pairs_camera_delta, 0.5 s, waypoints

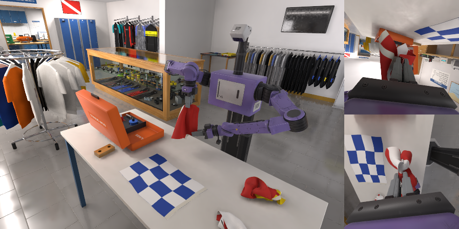R 99 -56 1160, -2 91 41, 58 -33 75, 10. L 138 119 1209, -89 16 43, -35 38 -86, 7. Base. Camera 776, 2 -91 -41

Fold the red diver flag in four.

R: position x=+0 y=+0 z=+0 grip=-4 | L: position x=+0 y=+0 z=+0 grip=-7 | base forward=+0 left=+0 turn_left=+0.0
